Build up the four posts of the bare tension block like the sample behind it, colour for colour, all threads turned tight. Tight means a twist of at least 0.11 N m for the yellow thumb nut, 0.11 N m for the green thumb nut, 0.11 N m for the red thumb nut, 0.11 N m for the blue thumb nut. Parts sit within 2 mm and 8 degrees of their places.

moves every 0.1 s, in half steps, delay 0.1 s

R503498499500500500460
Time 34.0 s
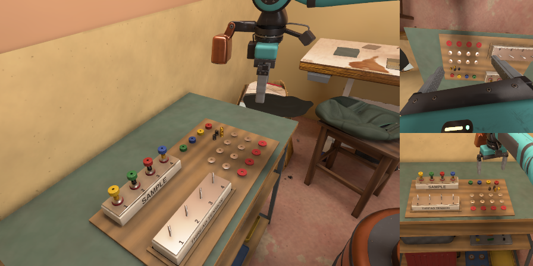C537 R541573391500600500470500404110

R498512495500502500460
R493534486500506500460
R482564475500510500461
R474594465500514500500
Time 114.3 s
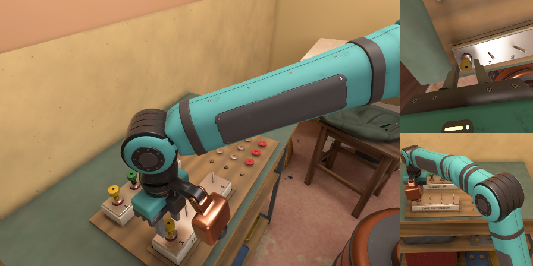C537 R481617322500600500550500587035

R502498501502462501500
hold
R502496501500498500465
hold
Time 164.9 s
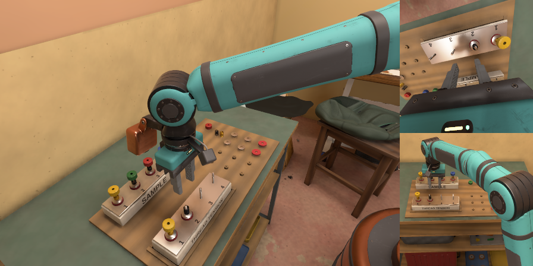C537 R489610347500600500444500417038

R488528643
R488530643
R488532643
R488532643
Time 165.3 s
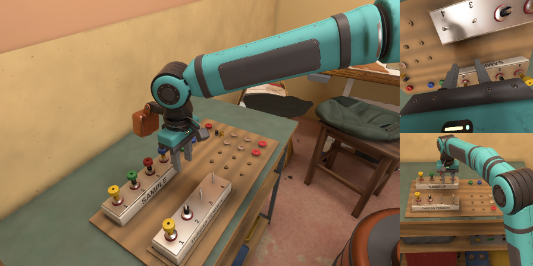C537 R486615369500600499445499417038

R489532641
R489534637
R489536632
R492540614
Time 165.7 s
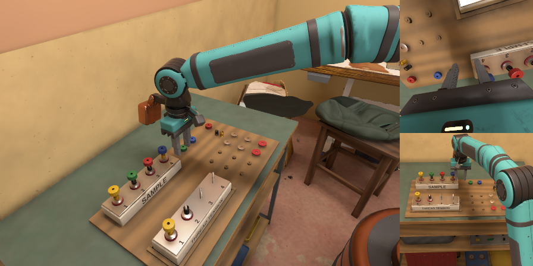C537 R484620391500600499445499417038

R493542593
R496542559
R498538534
R499526513
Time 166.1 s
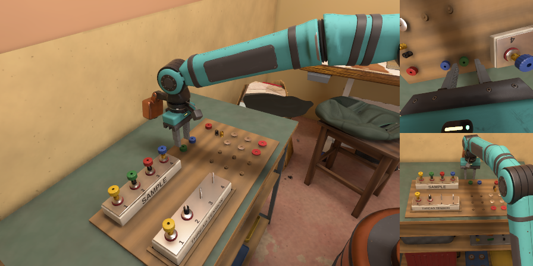C537 R482627407500600499445499417038

hold
R502502501
hold
hold
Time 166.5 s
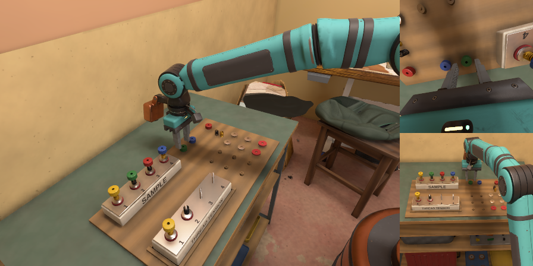C537 R482630409500600500445500417038

hold
hold
R500498496
hold
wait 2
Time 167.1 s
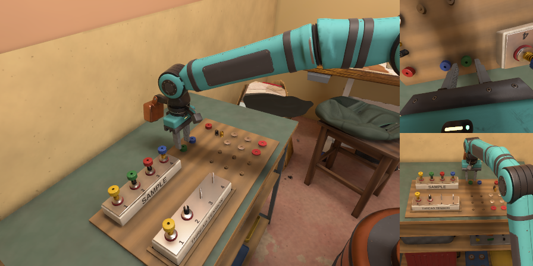C537 R482631409500600500445500417038

hold
R503510499
R503524499
R503532499
R501530498
hold
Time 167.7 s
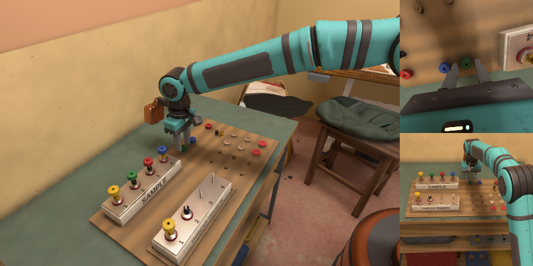C537 R482634409500600500445500417038

hold
hold
R501498498500500500462
hold
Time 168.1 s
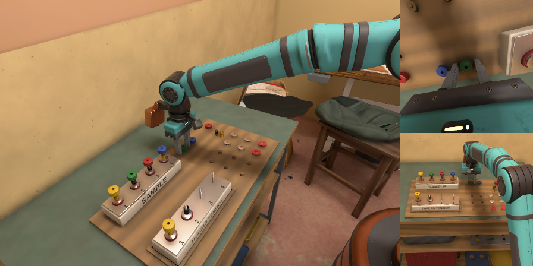C537 R482636409500600500445500417038

hold
hold
R502498501
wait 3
R502472496
R503446488
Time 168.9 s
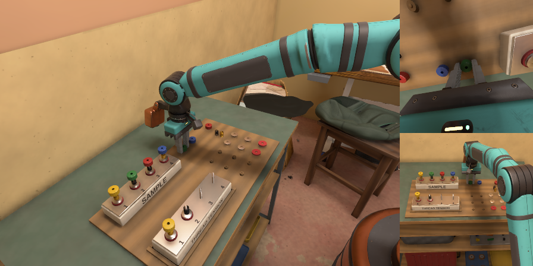C537 R482636409500600500445499417026

R505420459
R508410427
R512418392
R514432371
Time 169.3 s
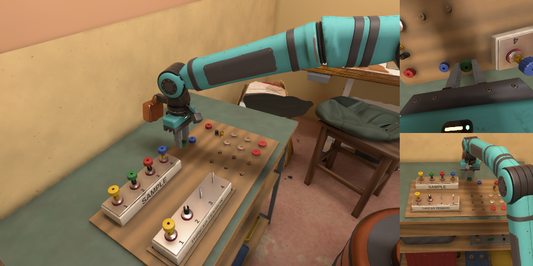C537 R482627404500600500444499417026

R515446358
R515456354
R516462352
R516462352
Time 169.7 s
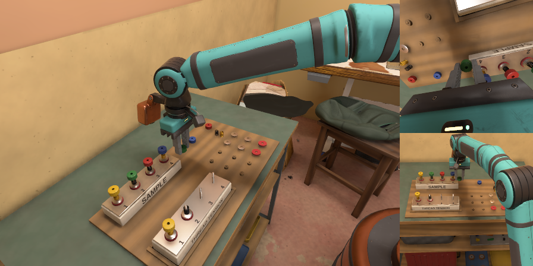C537 R485617384500600500444500417026

R516462352
R516464352
R515468354
R515476358
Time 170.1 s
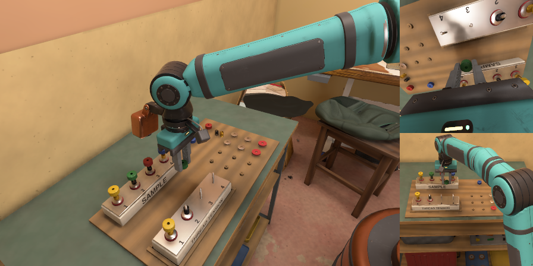C537 R487612361500600500445500417026

R515490374
R513508394
R509524428
R507530459
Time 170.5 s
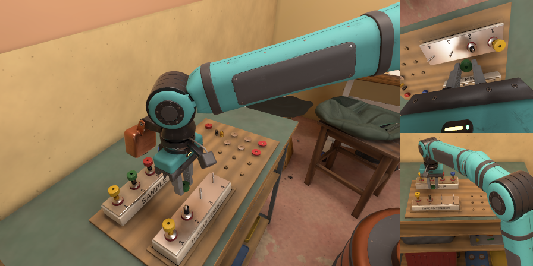C537 R489610340500600500444500417026

R505524485
hold
hold
hold
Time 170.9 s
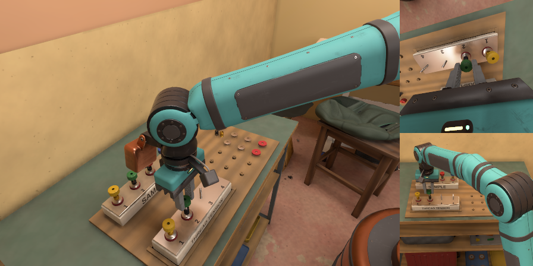C537 R489614335500600500444500417026

hold
hold
hold
R503498503
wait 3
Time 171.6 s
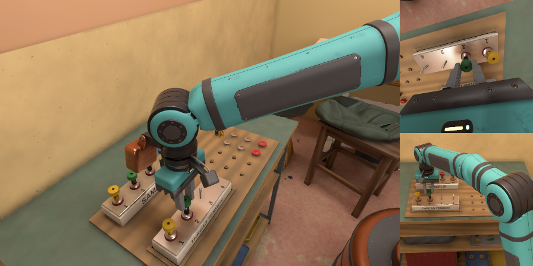C537 R490615335500600500445500417026

R501498503
R504502502
R504506502
R504510502
R502512501
hold
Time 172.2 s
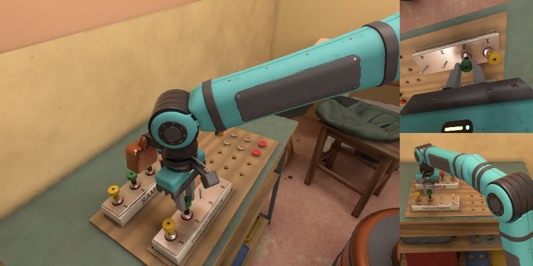C537 R490616335500600500445500417026

hold
hold
R504498502500506500500
R504498502500542500500
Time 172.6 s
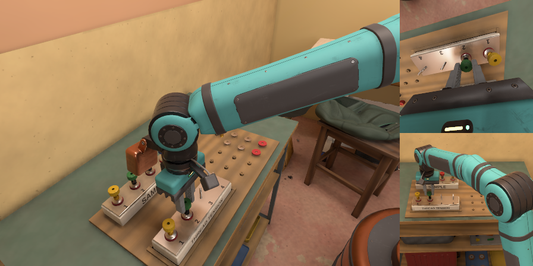C537 R490617335500600500445500417026

R504498502500586500500
R504498502500622500500
R504498502500638500500
R504498502500644500500
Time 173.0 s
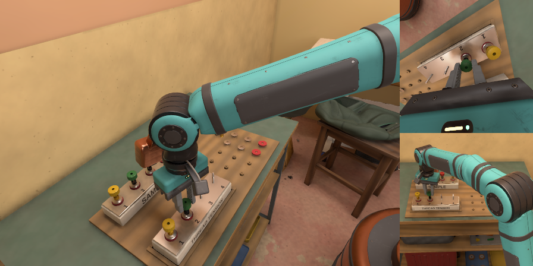C537 R490617335500600500420500440026

R504498502500646500500
R504498502500646500500
R504498502500646500500
R504498502500646500500
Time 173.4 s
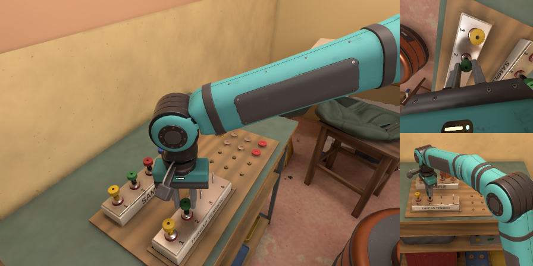C537 R490617335500600500401500514026

R504498502500646500500
R504498502500646500500
R503498503500638500500
R503498503500602500500
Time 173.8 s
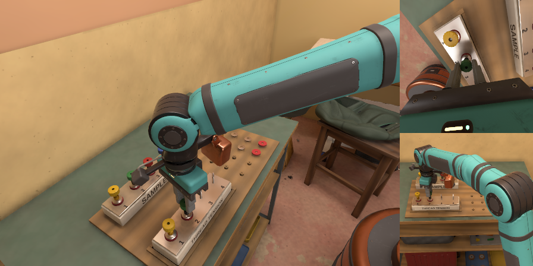C537 R490617335500600500440500580026

R503498503500560500500
hold
hold
hold
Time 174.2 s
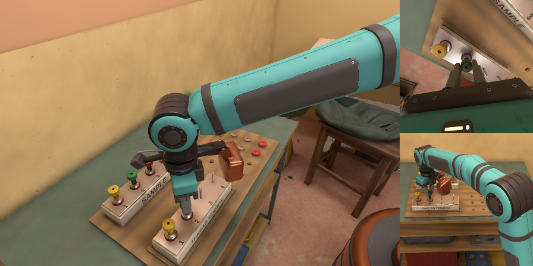C537 R490617335500600500480500598026

hold
R502496501
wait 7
R502496501500500500510
R502496501500500500509
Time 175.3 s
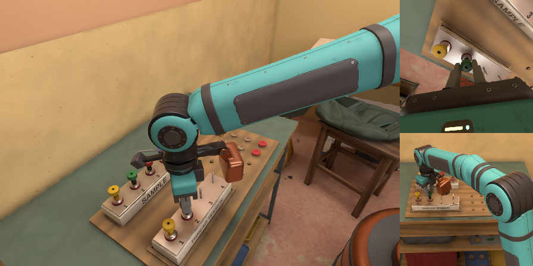C537 R490617335500600500481500598026

hold
R502498501
R502498501500490500500
R504498502499452502500
R504498502499408502500
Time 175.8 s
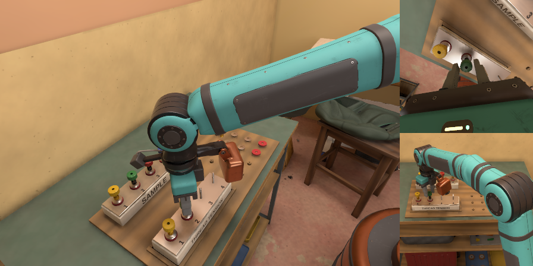C537 R490617335500600500480500598035

R503498503500372500500
R501498503500356500500
R502498501500350500500
R502498501500348500500
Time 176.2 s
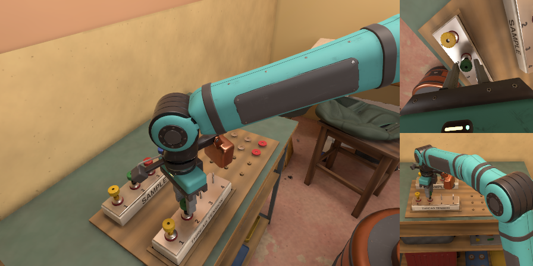C537 R490617335500600500431500572035

R502496501500346500500
R502496501500346500500
R502496501500346500500
R504498502499346502500
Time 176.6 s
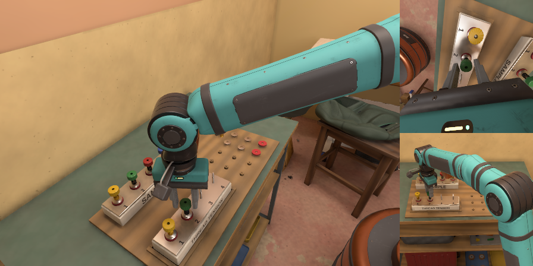C537 R489617335501600500400501497035

R504498502499346502500
R502498501499346502500
R502496501499346502500
R502496501500346500500
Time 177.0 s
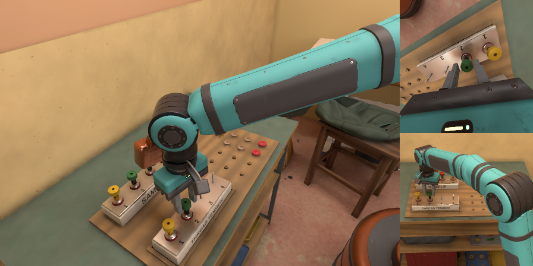C537 R490617335500600500435500424035

R502496501500348500500
R502496501500348500500
R502498501499348502500
R502498501499346502500
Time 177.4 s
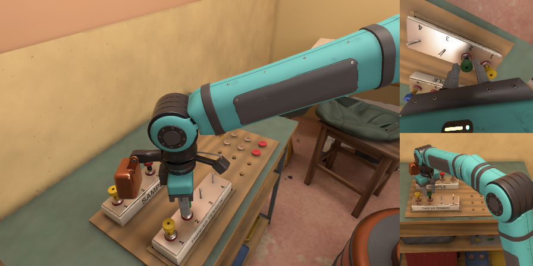C537 R490617335500600500513500401035

R504498502500346500500
R502496501500346500500
R502496501500346500500
R502496501500346500500
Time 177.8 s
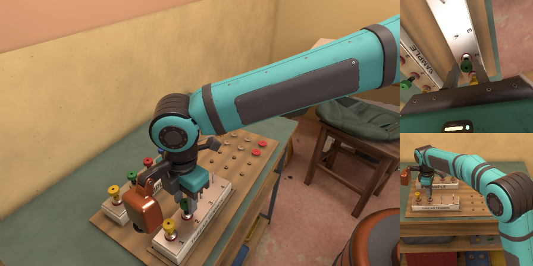C537 R490617335500600500582500443035

R502498501500346500500
R502498501501346498500
R502498501501346498500
R502496501501348498500
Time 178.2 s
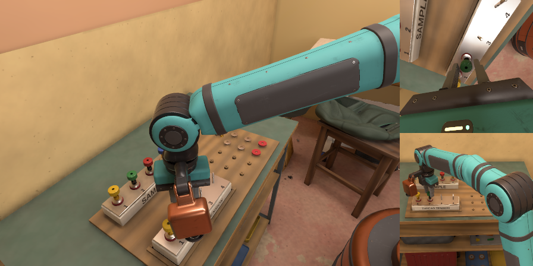C537 R490617335499600500597501523035

R502496501500348500500
R502496501500354500500
R502498501500392500500
hold
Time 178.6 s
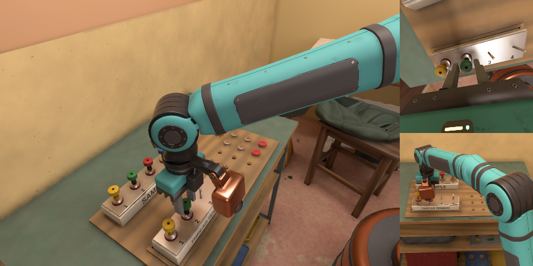C537 R490617335500600500549500587035

hold
R504496502500494500465
hold
hold
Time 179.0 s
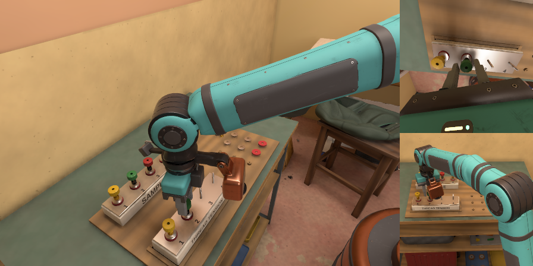C537 R490617335500600500524500597033

hold
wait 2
R502496501500544500500
R502496501500588500500
R502496501500626500500
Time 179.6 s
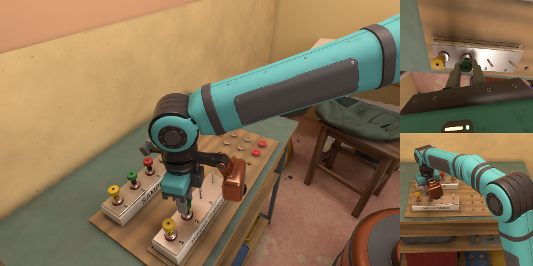C537 R490617335500600500532500595025

R501496503500638500500
R503496503500642500500
R503496503500642500500
R503496503500644500500
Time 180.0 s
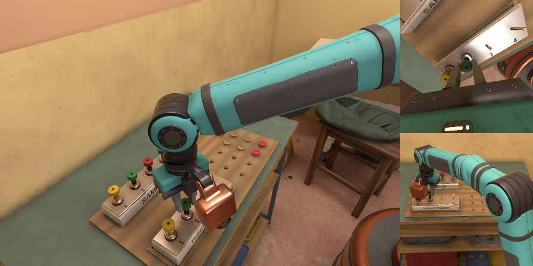C537 R490617335500600500582500557025

R504496502500644500500
R504496502500644500500
R504496502500644500500
R504496502500642500500
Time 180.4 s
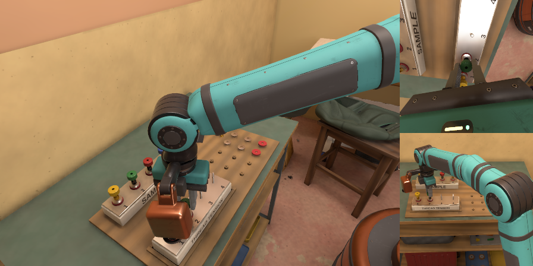C537 R490617335500600500596500473025

R503496503500642500500
R503496503500642500500
R503496503500644500500
R504496502500644500500
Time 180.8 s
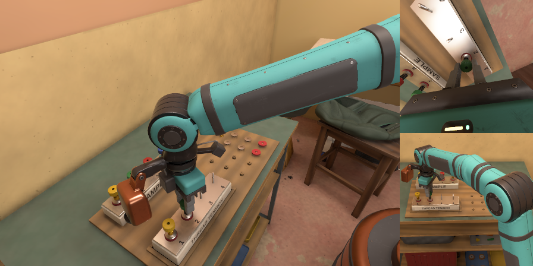C537 R490617335500600500550500413025

R504496502500644500500
R504496502500644500500
R504496502500644500500
R504496502500644500500
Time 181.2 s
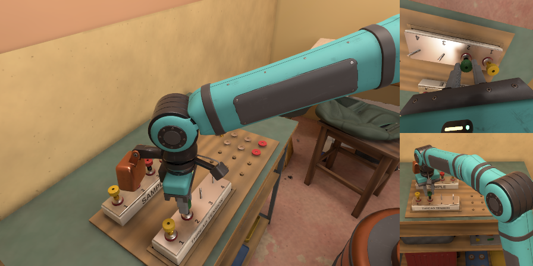C537 R490617335500600500474500404025

R504496502500644500500
R503496503500642500500
R503496503500642500500
R503496503500642500500
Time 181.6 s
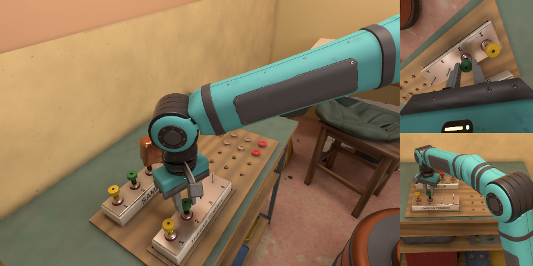C537 R490617335500600500413500450025

R504496502500644500500
R504496502500644500500
R502496501500644500500
R502496501500644500500
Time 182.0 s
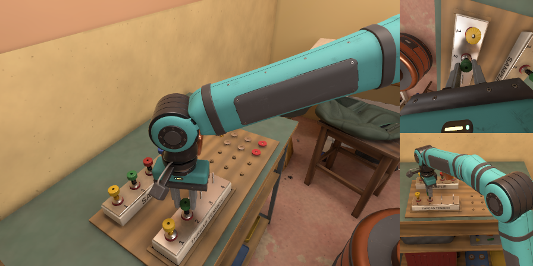C537 R490617335500600500403500525025

R502496501500644500500
R503496503500644500500
R503496503500636500500
R503494503500600500500
